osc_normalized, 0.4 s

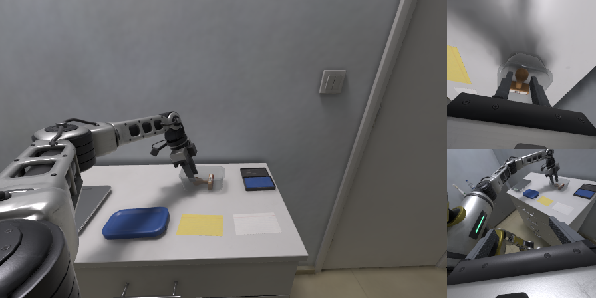R 307 -72 342, -24 86 -46, 97 20 -13, 110. L 461 545 49, 20 -22 -95, 76 65 1, 37. Camera 107 63 441, 66 61 -44, 68 -73 0

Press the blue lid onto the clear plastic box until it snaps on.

[0.000, 0.000, 0.000, 0.000, 0.000, 0.000, -1.00, -0.393, -0.057, 0.238, 0.251, 0.247, 0.031, 0.33]
